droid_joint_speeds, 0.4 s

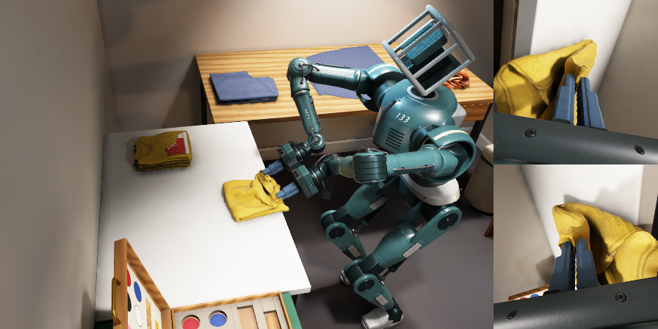R joints 98 23 -123 117 14 -75 27, 527 -55 59, 89 10 -44, -44 -4 -90, 4. L joints 103 14 -129 117 26 -86 39, 512 71 59, 89 9 -45, 44 3 90, 5. Torso joints 301. Base. Camera 920 1138 1100, -20 -75 -63, -97 23 4

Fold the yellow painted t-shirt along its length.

[-0.11, -0.03, -0.07, -0.02, -0.21, -0.10, 0.10, 0.96, -0.21, 0.02, 0.04, -0.02, -0.23, -0.16, -0.03, 1.00, -0.001, 0.000, 0.000, 0.000]
